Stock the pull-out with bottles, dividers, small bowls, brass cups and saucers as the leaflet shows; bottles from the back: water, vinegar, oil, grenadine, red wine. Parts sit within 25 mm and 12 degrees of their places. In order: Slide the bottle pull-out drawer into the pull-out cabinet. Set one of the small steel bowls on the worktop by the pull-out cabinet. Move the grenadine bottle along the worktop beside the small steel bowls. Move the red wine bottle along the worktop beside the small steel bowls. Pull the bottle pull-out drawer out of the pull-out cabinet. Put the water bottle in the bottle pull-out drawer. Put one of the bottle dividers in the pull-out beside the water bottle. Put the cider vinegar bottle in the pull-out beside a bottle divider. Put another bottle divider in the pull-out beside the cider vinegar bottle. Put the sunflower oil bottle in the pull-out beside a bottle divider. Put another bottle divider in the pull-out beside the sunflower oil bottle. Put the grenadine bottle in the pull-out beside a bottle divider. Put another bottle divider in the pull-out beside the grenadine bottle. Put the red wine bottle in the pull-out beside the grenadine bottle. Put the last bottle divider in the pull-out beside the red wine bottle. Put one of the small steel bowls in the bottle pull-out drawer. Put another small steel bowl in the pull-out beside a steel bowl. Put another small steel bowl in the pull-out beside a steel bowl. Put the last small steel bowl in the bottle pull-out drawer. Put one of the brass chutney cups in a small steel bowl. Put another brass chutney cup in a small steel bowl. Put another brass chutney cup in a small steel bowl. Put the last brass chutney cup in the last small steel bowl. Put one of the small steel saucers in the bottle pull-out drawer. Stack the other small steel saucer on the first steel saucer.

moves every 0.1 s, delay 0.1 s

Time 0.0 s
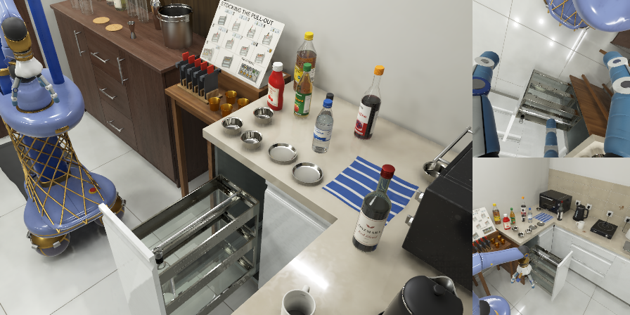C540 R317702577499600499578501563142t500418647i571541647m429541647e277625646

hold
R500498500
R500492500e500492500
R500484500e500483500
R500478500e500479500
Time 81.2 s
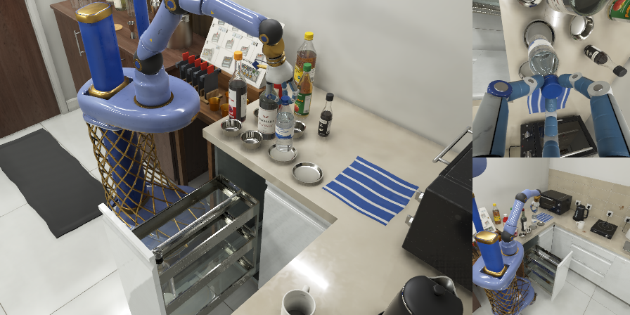C540 R536685544525596511588473538025t500480646i517509646m480511646e452615580

R450500485500485500500
R454504486500485501500
R459509487500485501500
R465516488500485501500
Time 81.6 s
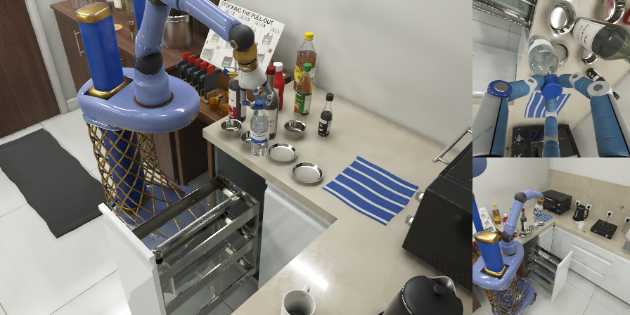C540 R514686538522596515577473557025t500480646i517509646m480511646e441610581

R470523490500485501500
R477530492500484501500
R483535494500484501500i479492489m521488488
R490541496500485501500
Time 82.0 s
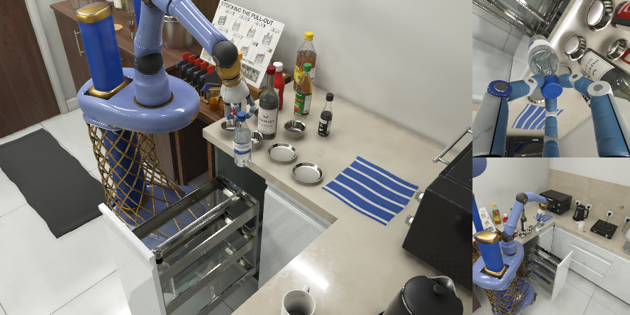C540 R500699534516596521560474576025t500480646i517509646m480511646e438611575

R495545499499485500500
R498547500499486500500
R499545500500487500500
R500541500500489500500
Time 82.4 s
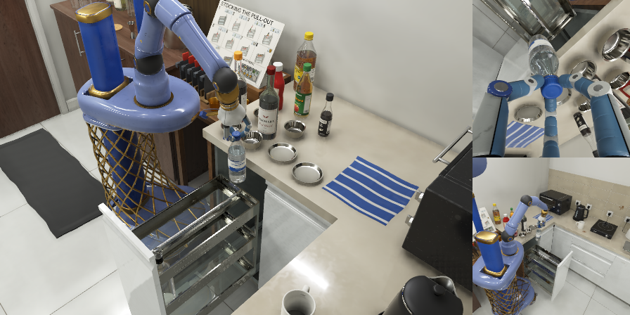C540 R498717533511597523543474586025t500480646i517510646m480511646e441616569

R500535500499491500500
R500528500499492500500
R500521500499494500500
R500515500499496499500
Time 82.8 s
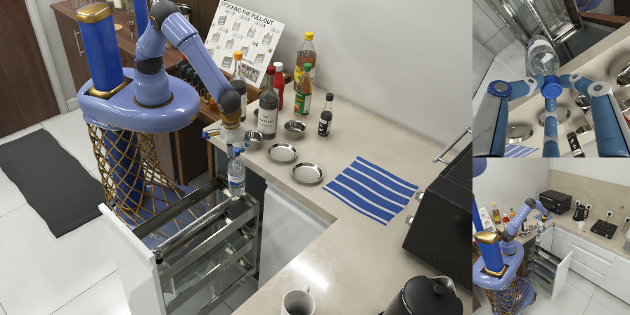C540 R498733533507597525530474592025t500480646i517510646m480511646e446624561

R499510501
R499504500500499500500
Rm522490489
hold
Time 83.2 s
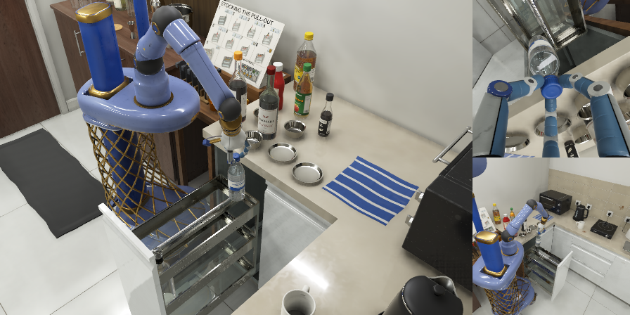C540 R498739533506597525525474593025t500480646i517510646m480511646e447626559

hold
hold
hold
hold
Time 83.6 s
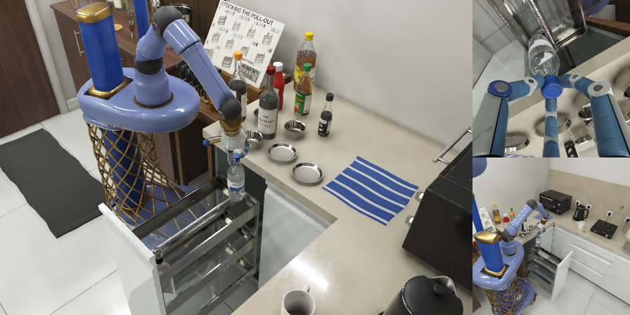C540 R498739533506597525525474593025t500481646i517510646m480511646e447626559

Rt499514493m522488488
hold
R500500500
R499503499
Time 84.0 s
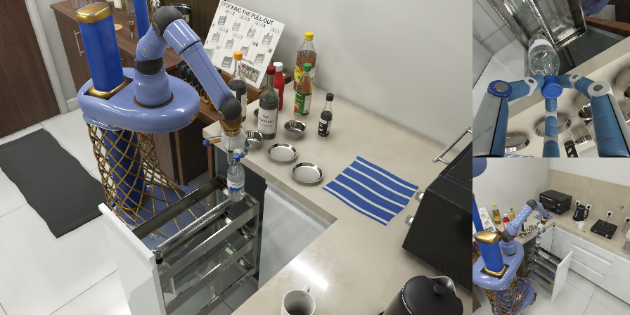C540 R498739533506597525525474593025t500481646i517510646m480511646e447626558

R499511497
R498521496
R499531497
R500540499
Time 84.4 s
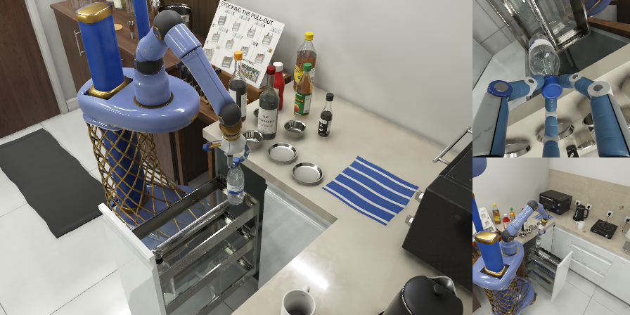C540 R497744532506597525525474593025t500481646i517510646m480511646e448629556

R502545501e515527486
R504548503500500499500e516530487
R506548506501501499500
R507548507
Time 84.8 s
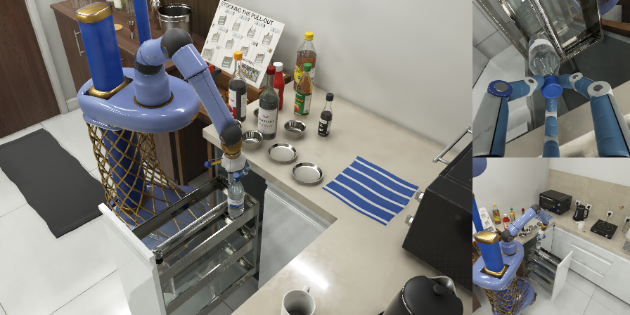C540 R498764533506596526525473593025t500481646i517510646m480511646e454642549

R508548508500500499500
R508547508500500499500
R507544506
R506541505500500499500
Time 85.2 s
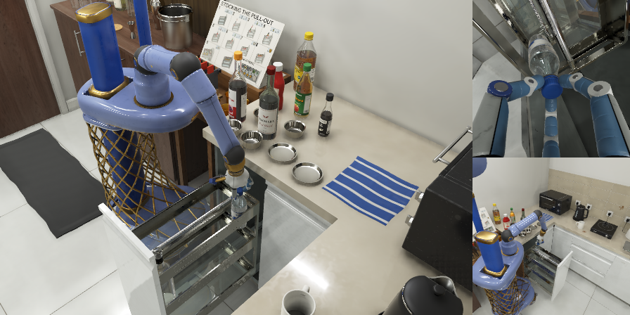C540 R502786536507596527525472593025t500481646i517510646m480511646e460659544

R505536503
R503531501499501498500
R502527500
R502523500
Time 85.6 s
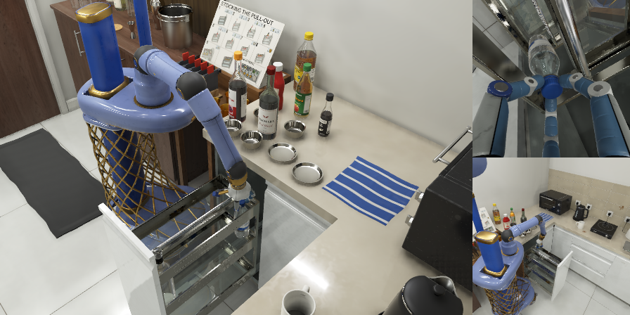C540 R504803537508596528525471592025t500481646i517510646m480511646e463674542

R501519501
R500516501
R501512499
R501507499
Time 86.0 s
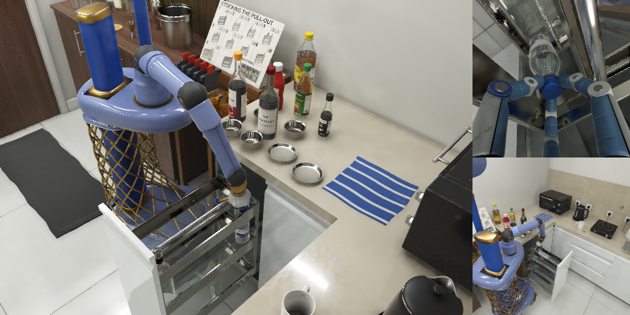C540 R504813538509596527526472592025t500481646i517510646m480511646e464683542

R501504499
R501501499500499500500
hold
hold
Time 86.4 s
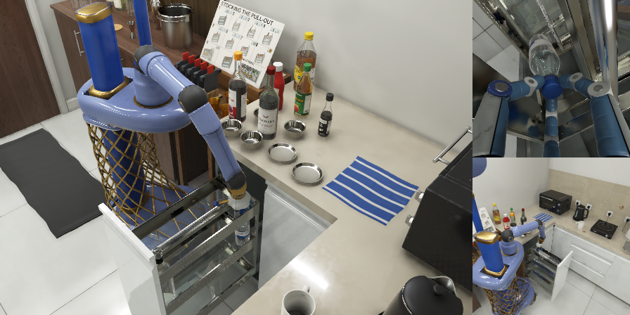C540 R505816538509596526526472593025t500481646i517510646m480512646e464685542

Rt499513494m522489488
Rt499509496i485494493m517491491
Rt499506498i490496496m513493494
Rt499503499i492498497m510495495
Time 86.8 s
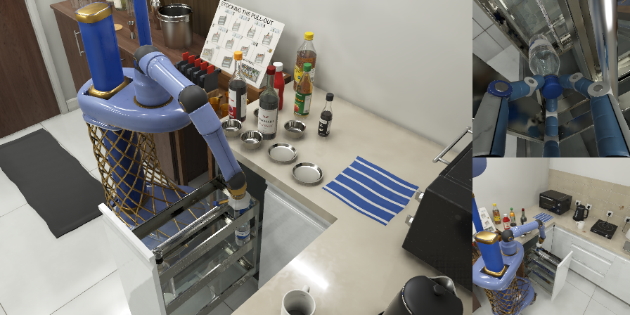C540 R505816538509596527526472592025t500481646i517510647m480512646e464685542

Rt500502499i494499497m508496496
Ri495499498m506497497
Rt500501499i496499498m505497498
R501500499i497499499m504498499
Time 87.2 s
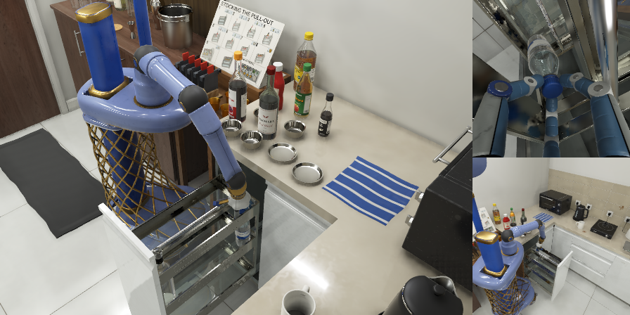C540 R505816538509596526526472592027t500480646i518511647m480513647e464685542

Rt500501500i499500500m501499500
Rt500499500i500501500m500500499
Ri501501499m500500499
Rt500498500i502501499m499500499
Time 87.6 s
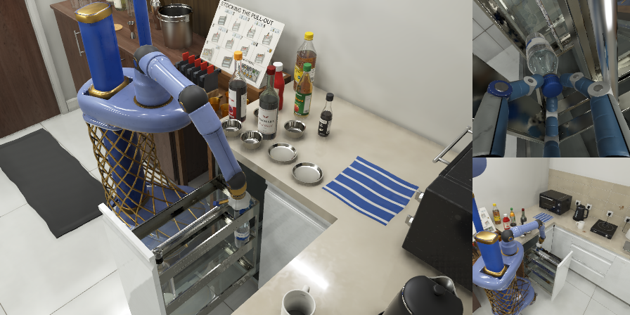C540 R505816538509596526526472592029t500479647i519511648m479514648e464685542

Rt500497500m498500500
Rt500495500i504503500m497500500
Rt500494500i505503500m497500499
Ri506504500m497500499
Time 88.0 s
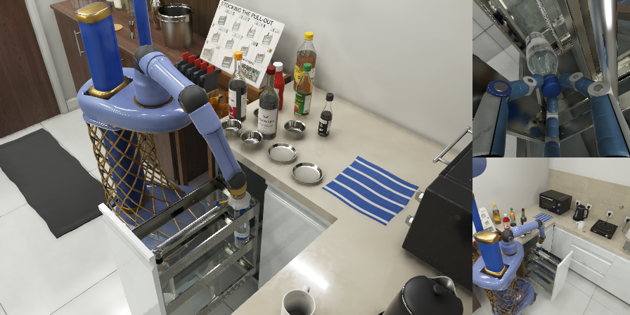C540 R505816538509596527526472592029t500479646i518510647m478515647e464685542

Rt500493500i507506500
Rt500492500i508507500m497499499
Ri509508501m496499500
Rt500491501i511509501
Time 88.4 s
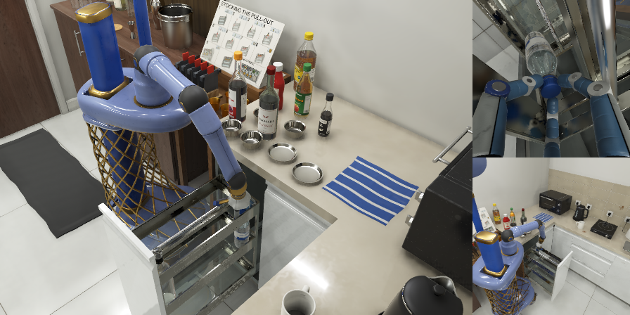C540 R505816538509596527526472592029t500479645i517508646m477516646e464686542

R501500498t500490501i512510501m496498500
Rt500490502i513511502
Rt500490502i514512502
Rt500490502i515513502m496498500
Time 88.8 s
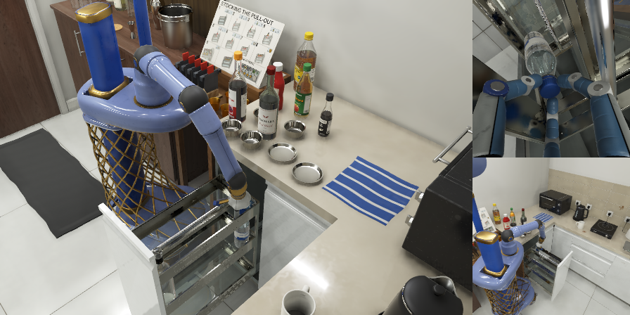C540 R505815538509596528526471592030t500477645i517508645m477516646e464686542

Rt500490501i516513501
Ri517514502m495497501
R501499497i518514502
R500496497i519515502
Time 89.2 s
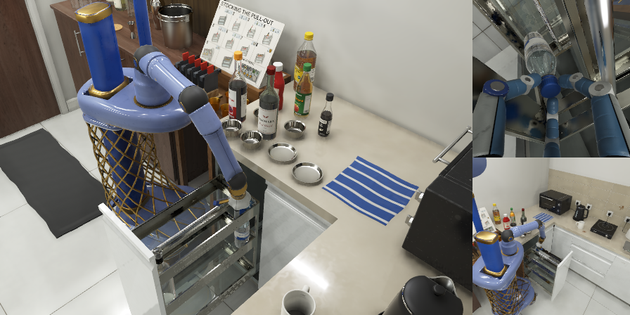C540 R505815538508596528527471592032t500476646i517510646m477516646e464686542

R499490495t500490501i520515502
R497477493i521515502m495497500
R495466491t500498501i510505502m501497500
R493457489497497500500t500504500i501497501m506499500e496458502
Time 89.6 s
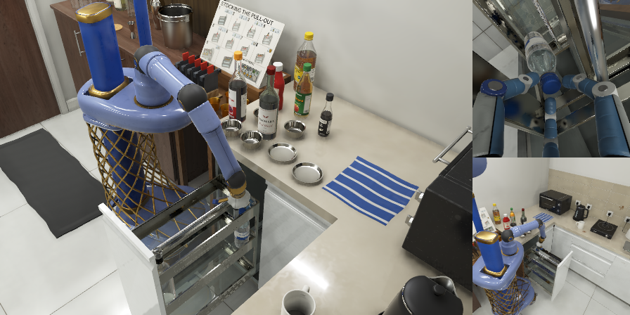C540 R504810537510596527528471592043t500471647i523518647m472513647e462678541

R491453491i496494499e495455505
R491449491498498501500t500506500i494494499m506499500
R491447491497499501500t500502499m502499499
R490446491497500502500t500502499i497498499m502499499
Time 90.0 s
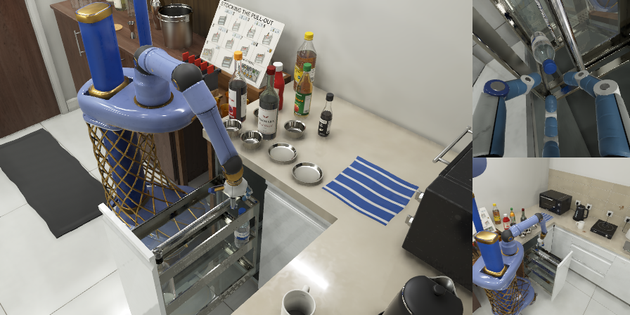C540 R500791533509597524525474593034t500476647i523514647m479512647e460662543

R490446491497500502500t500501500i498499500
R490446490497499502500t500501500i499499499m501500500
R491447491498499502500
R498450496498500502500i499500500m501499500
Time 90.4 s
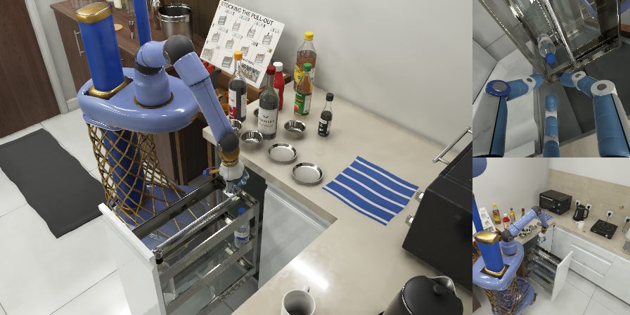C540 R496768529507598518526480595029t500478646i520512646m481511646e454642549

R507453503498500502500
R518458511
R527462517499500501500i499499500m500501500
R533465521499500501500
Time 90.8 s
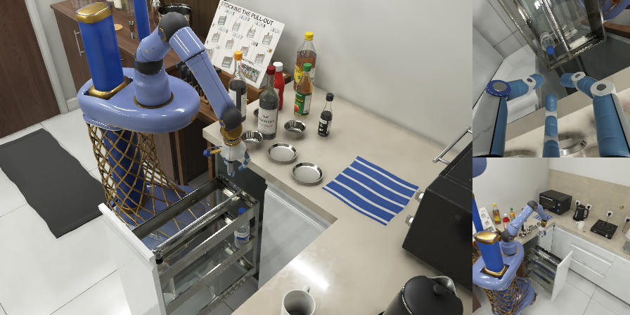C540 R499747529505599515526484595028t500478646i520512646m481510646e452629558

R536466524499500501500
R537467524
R537468524499500500500
R537468524
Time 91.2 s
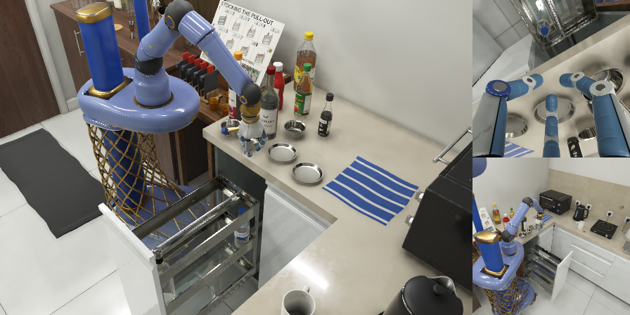C540 R516730540504599512527487596027t500478646i519511646m481511646e458624570

R538467524499499501500
R537467524
R537468524499500500500
R537468524
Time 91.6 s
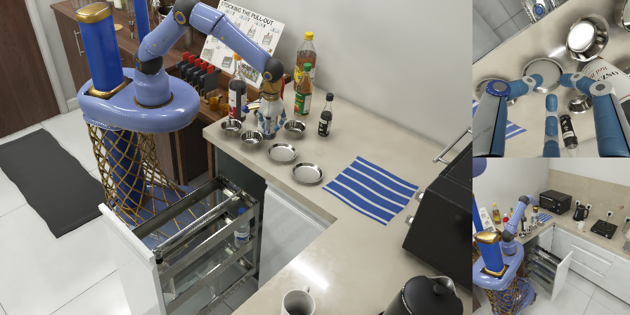C540 R531718549503599511526489596027t500478646i519511646m481511646e462624575

R538468524499500500500
R537468524
R537468524499500500500
R535469525499499500500
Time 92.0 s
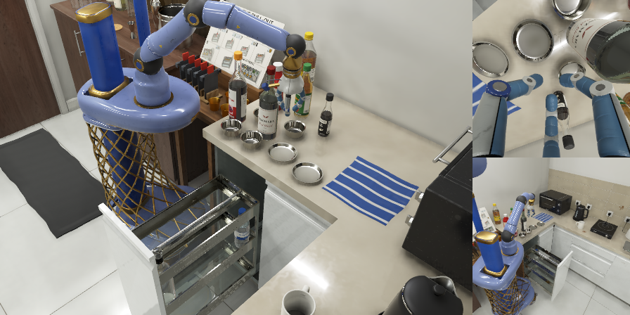C540 R548703560503600509526491596027t500478646i519511646m481511646e471627581

R532472528499498500500
R524476533499496500500
R516481536499494500500
R508490524499496500500
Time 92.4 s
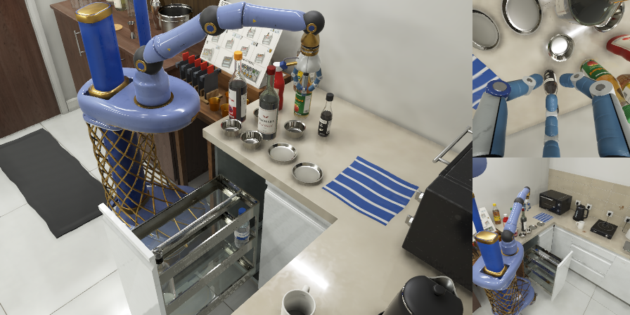C540 R561690572502600507523492597027t500478646i519511646m481511646e482637588

hold
R500500499
hold
hold
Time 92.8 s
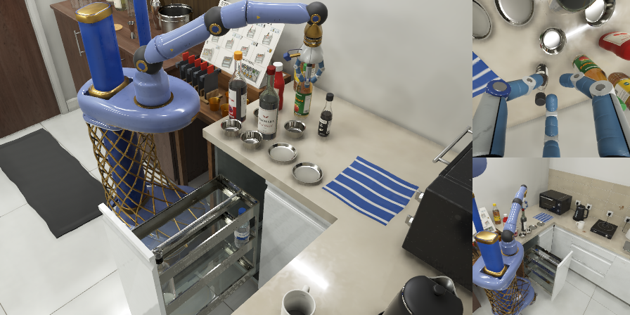C540 R563687578502600506520493598027t500478646i519511646m481511646e484638591

hold
hold
R500501500
hold
hold
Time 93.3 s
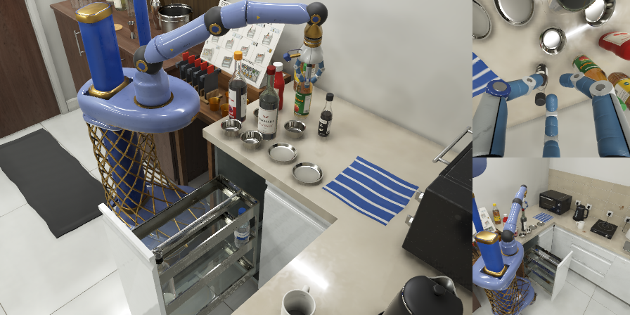C540 R564688578502600506520493598027t500478646i519511646m481511646e484638591

hold
R499495523499495500500
R498490546498490500500
R497488556498488500500
R497489555498488500500
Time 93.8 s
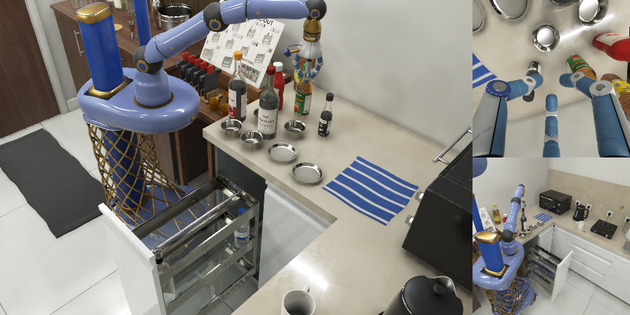C540 R563686588502600505513495599027t500478646i519511646m481511646e483635595

R498490553499488500500
R497490554499488500500
R497490555499487500500
R496490554498488501500
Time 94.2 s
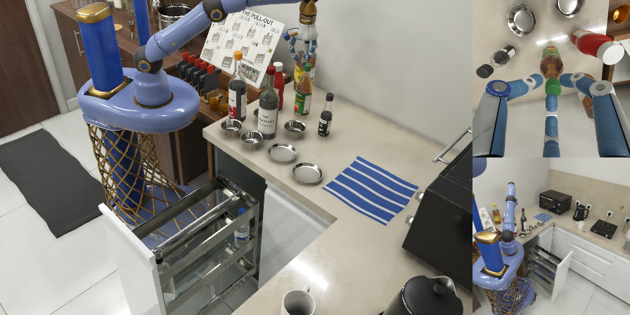C540 R563681615501600502492498600027t500478646i519511646m481511646e482632609

R493492550498489501500
R487495546499489500500
R476499539500491500500
R466504532500493500500
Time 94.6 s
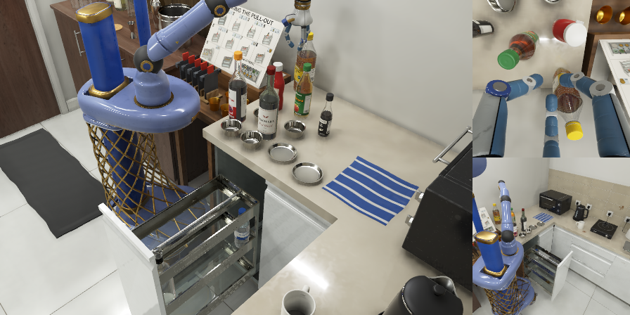C540 R558678636500600500475500597027t500478646i519511646m481511646e479628618

R458508525500494500500
R452511520501495501500e460466500
R450512519501495501500
R450513519500495501500
